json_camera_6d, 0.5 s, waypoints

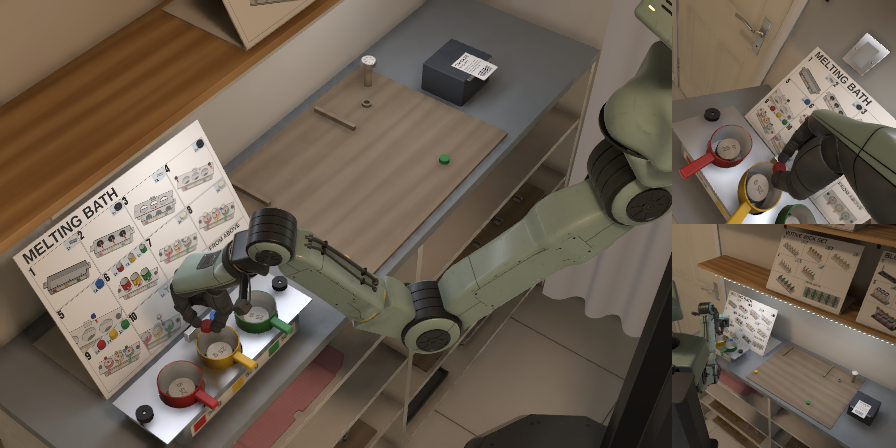R -215 161 1633, 1 69 73, -95 -23 23, 5, tips 20 39 148, 22 73 150, 8 54 76, -14 52 68. Base. Camera 1422, 0 -69 -72
{"arm": {"position": [-0.215, 0.161, 1.633], "rotation": [-0.326, 0.688, -0.648, -0.945, -0.231, 0.230], "gripper": 0.005, "thumb": [0.020, 0.039, 0.148], "index": [0.022, 0.073, 0.150], "middle": [0.008, 0.054, 0.076], "ring": [-0.014, 0.052, 0.068]}, "base": [0.000, 0.000, 0.000]}

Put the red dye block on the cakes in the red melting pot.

{"arm": {"position": [-0.254, 0.227, 1.584], "rotation": [-0.295, 0.691, -0.660, -0.955, -0.214, 0.204], "gripper": 0.000, "thumb": [0.021, 0.049, 0.146], "index": [0.023, 0.064, 0.148], "middle": [0.008, 0.054, 0.077], "ring": [-0.014, 0.052, 0.068]}, "base": [0.000, 0.000, 0.000]}
